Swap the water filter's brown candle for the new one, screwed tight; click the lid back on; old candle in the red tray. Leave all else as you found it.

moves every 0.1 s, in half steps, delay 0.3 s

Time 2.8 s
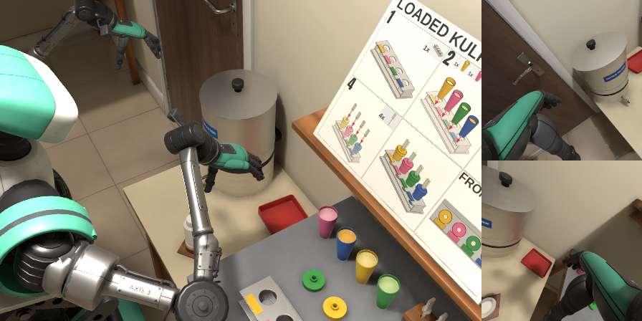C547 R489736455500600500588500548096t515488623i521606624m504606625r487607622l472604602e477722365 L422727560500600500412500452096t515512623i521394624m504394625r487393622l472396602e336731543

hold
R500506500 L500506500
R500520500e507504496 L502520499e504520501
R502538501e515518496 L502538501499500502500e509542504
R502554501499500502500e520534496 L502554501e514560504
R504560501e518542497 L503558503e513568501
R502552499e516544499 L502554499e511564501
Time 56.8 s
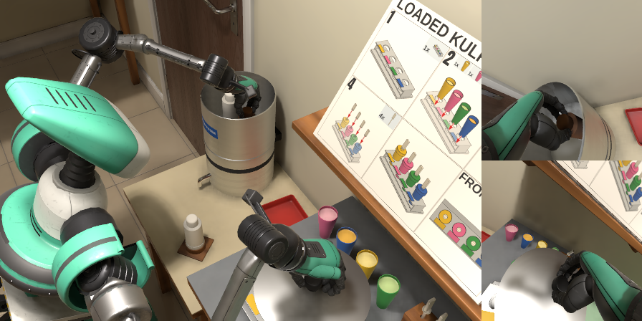C547 R528717377500600500594500533025t515526624i521566625m504566625r488561622l472563609e465731329 L499749528499600500436500424023t515472624i523433625m505435626r490457556l478458551e405701545

L498504501498612501500t500502500i500497500m500497500
L499506502498612499500t500502500i500499500
L501504502498610499500i500501500e504546515
L499502502499610498500t500501500i500501500m501500500r500501502l500501504
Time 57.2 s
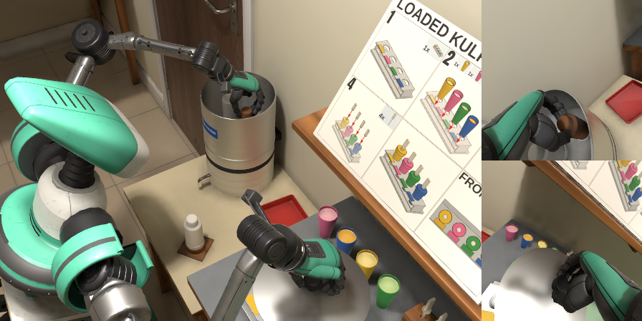C547 R528717377500600500594500533025t515526624i521566625m504566625r488561622l472563609e465731329 L499748528499600500403499475029t514475624i523431625m505432625r490458556l478458551e397707552

L499502502499612498500r500501506l500501503
L499504502498614501500m501500500r500501505l501502506
L500504500498608501500m501500500e584522468
L499504498498594501500r500500502l501501504
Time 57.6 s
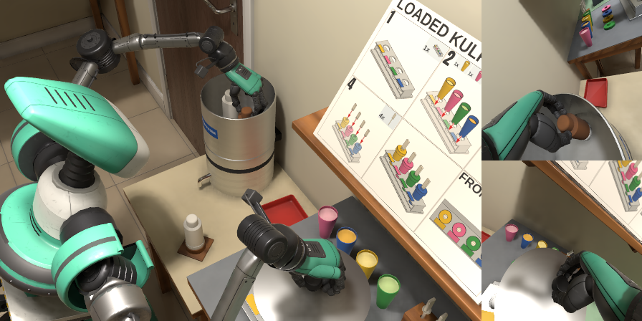C547 R528717377500600500594500533025t515526624i521566625m504566625r488561622l472563609e465731328 L499748528500600501413499549031t514477624i523431625m505430625r491459557l478459553e397716555

L498502499498562501500r500500502
L498500499
L498500499501506502500r500500502
hold
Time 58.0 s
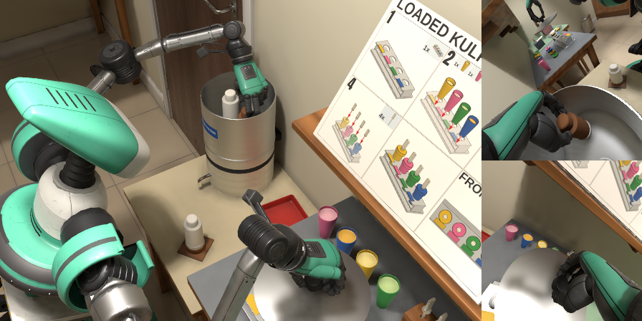C547 R528717377500600500594500533025t515526624i521566625m504566625r488561622l472563609e465731329 L500749529501600500465500594031t514477624i523430625m506431625r491460562l479461558e412722550

hold
L500500500502496499500t501495500i500504500m500505500r499500502l500500501
L500500500502488499500t501494500
L498498501500468500500i500505500m500501500e472492518
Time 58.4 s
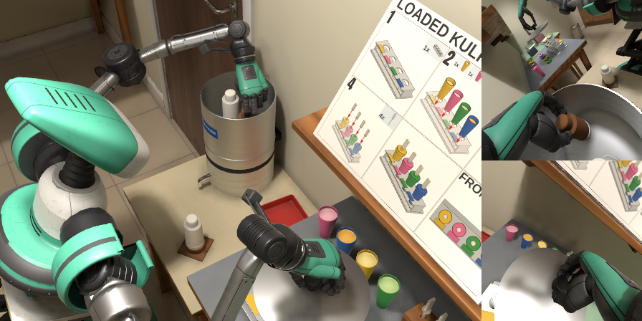C547 R528717377500600500594500533025t515526624i521566625m504566625r488561622l472563609e465731329 L499749528500600500471500596031t514477624i523430625m506430625r491460564l479461559e415722548

L498498501501446502500t501494499i500503500m500503499
L498500501500422500500t502481494i499508497m500509496r500500498l500500498
L498500499502406499500t504470489i498514495m499516493r500500497l501500497e423480530
L498500499500396500500t504468487i498516495m499517493
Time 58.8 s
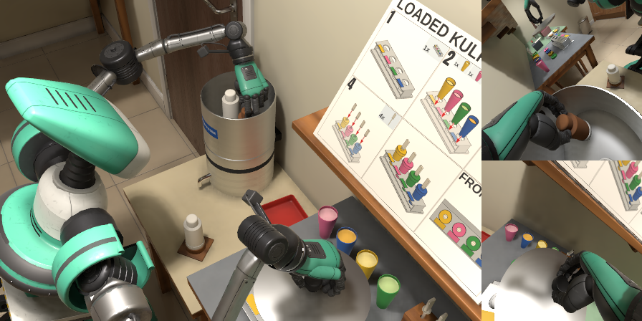C547 R528717377500600500595500533025t515526624i521566625m504566625r488561622l472563609e465731329 L499750528500600500461500592026t514474625i524433626m506433626r490460566l479461560e413722550

L499500498500396500500t504468487i498517495m499517493r500500497l501499497
L499498498499402498500r500500497e465462500
L499496498501414498500l500500498
L499492498502446499500t505468487r500499497l500500498
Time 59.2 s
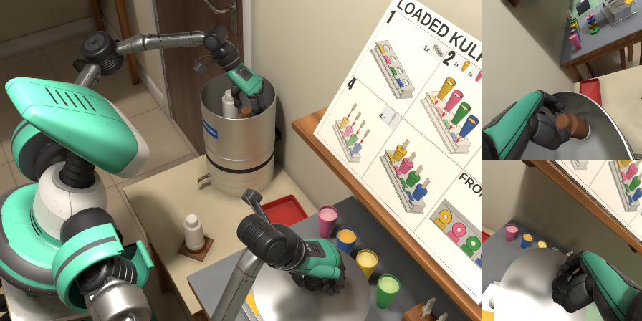C547 R528717377500600500594500533025t515526624i521566625m504566625r488561622l472563609e465731329 L499749528499600500411499545023t515471624i524433625m506434625r490460563l479461557e399718555

L499488498500478500500
L500488500i497517494r500499497l500499498
hold
hold
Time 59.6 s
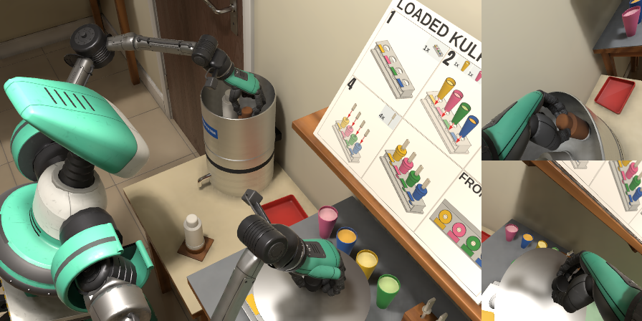C547 R528717377500600500594500533025t515526624i521566625m504566625r488561622l472563609e465731328 L499749528500600501400500498022t515471624i524433625m506434625r490460560l479460554e395711555

Lr500499498l500499498
hold
L498486501
L498468501r500498499
L500446500500488500500
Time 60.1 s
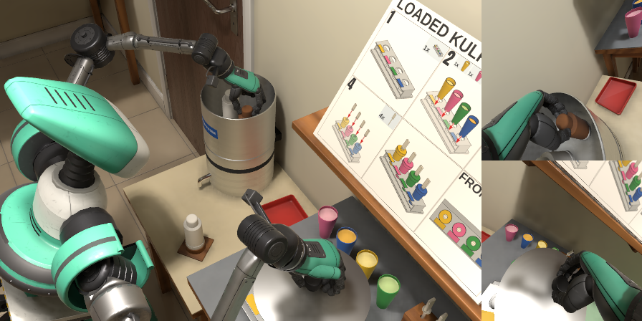C547 R528717377500600500594500533025t515526624i521566625m504566625r488561622l472563609e465731328 L499748528500600500400500497022t515471624i524433625m506434625r490459557l478459552e395711554

L499432498500470500500e505460480
L499420498502454499500i497518494m500513495
L498414499502446499500i497520494m500510496e518452468
L498412499502442499500e531466468
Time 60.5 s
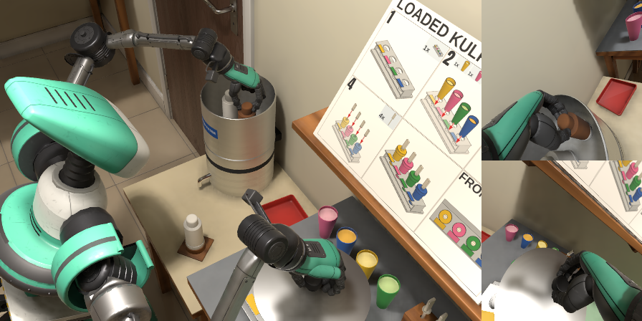C547 R528717377500600500594500533025t515526624i521566625m504566625r488561622l472563609e465731328 L499743528500600500400500495021t515471624i524433625m505436625r490457556l478458551e395709554

L498414501500440500500e540472466
L500414500500440500500
L501412498501440502500
L512422478502448501500i495520493
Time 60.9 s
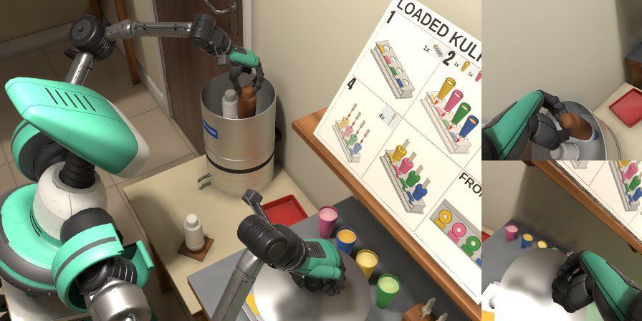C547 R528717377500600500594500533025t515526624i521566625m504566625r488561622l472563609e465731329 L499726528500600500408500461020t515470624i525432626m505438624r490457555l478458551e399700548

L532442451502458499500
L552466427502472499500
L563486414e571486407
L566506409500496500500e566496411
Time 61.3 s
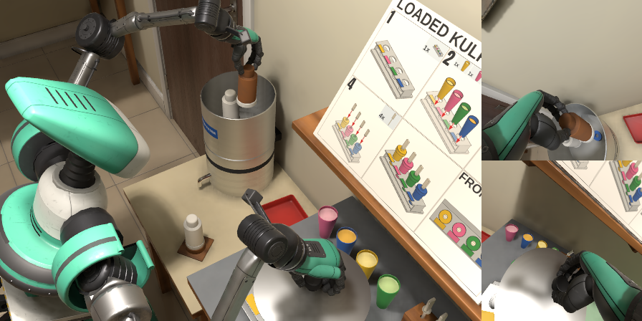C547 R528717377500600500594500533025t515526624i521566625m504566625r488561622l472563609e465731329 L500709527500600500431500428020t515470624i525432626m505438624r490457555l478458551e408692537

L564516409e559508415
L559532415497500497500e551518431
L553556425496500493500e540526457
L543576440495498489500e526526488
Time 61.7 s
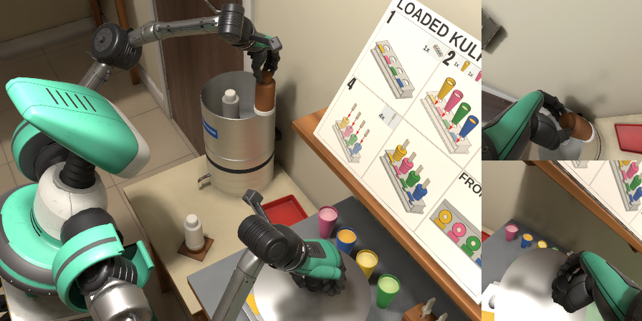C547 R528717377500600500594500533025t515526624i521566625m504566625r488561622l472563609e465731329 L512706511500600500441500419020t515470624i523432626m505438624r490457555l478458551e422689518

L531592454492498488500e515528517
L521598465490500486500e509528533
L517604470490500486500e508530535
L517606472490500488500t503469487i498521492m501509496e509534531
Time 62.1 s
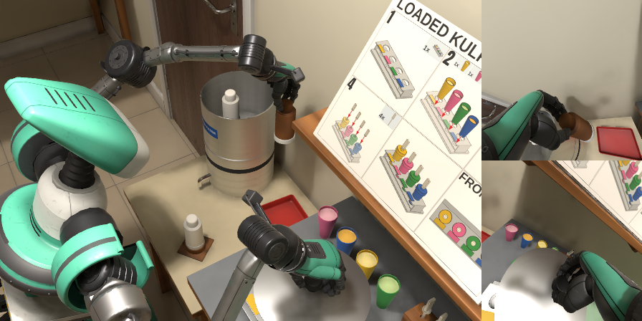C547 R528717377500600500594500533025t515526624i521566625m504566625r488561622l472563609e465731329 L522715496502600498441500419020t515470624i523432626m505438624r490457555l478458551e431693508

L517604472490500488500e513536523
L517606472490500486500e516538518
L517606472492500486500e513538515
L516606475492500486500e517540510
